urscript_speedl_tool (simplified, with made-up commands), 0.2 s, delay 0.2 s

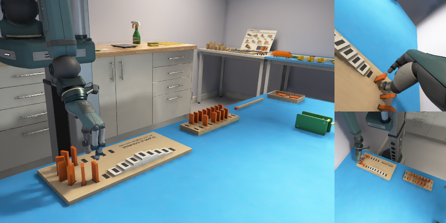R -190 342 685, -4 100 -6, 69 -1 -72, 18, tips 15 24 124, 15 70 125, 7 44 74. Base. Camera 433, 1 31 95, 100 -2 0

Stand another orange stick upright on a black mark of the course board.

speedl(in_tool([0.010, -0.038, -0.002, 0.00, 0.00, 0.00]), a=5)
rq_move(209)
set_thumb([0.000, 0.000, 0.000])
set_index([0.000, 0.000, 0.000])
set_middle([0.000, 0.000, 0.000])
set_base([0.000, 0.000, 0.00])
